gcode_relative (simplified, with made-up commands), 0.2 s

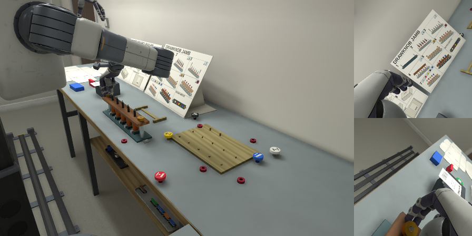R 437 181 96, 0 -1 -100, 3 100 0, 20, tips 15 29 125, 24 63 126, 6 64 125, -10 40 65, -22 39 59. L 511 377 432, 0 0 -100, -77 64 0, 96, tips 15 12 123, 21 -106 124, 4 -106 125, -13 -107 122, -28 -104 102. Base. Camera -201 -862 509, 67 61 -42, 68 -74 -1

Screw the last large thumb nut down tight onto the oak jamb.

T1 G91 G1 X0.0 Y0.0 Z0.0 A0.0 B0.0 C0.0 S2.6
T1 M100 (thumb) 2.1 19.5 -10.4
T1 M100 (index) -1.6 -10.4 -3.7
T1 M100 (middle) -0.5 -9.9 -4.7
T1 M100 (ring) 0.0 0.0 -1.0
T1 M100 (little) 0.5 0.0 -1.1
